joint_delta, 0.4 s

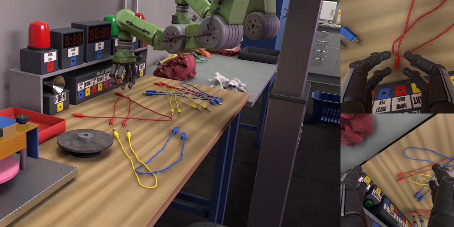R joints 29 -17 94 40 110 159 -69, 442 -400 189, 0 0 -100, -87 50 0, 126, tips 18 -74 147, 18 74 147, -18 74 147, -18 -74 147. L joints -26 9 53 37 136 126 57, 529 -19 53, -1 1 -100, 26 97 0, 23, tips 19 20 146, 18 -20 147, -18 -19 147, -18 19 147. Torso joints 753. Base. Camera -170 1331 461, 32 -89 -32, -93 -37 9

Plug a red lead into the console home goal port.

R500500501500500500500500i500500500 L504505490495513486470501i500500500m500500500r500500500 B500500500
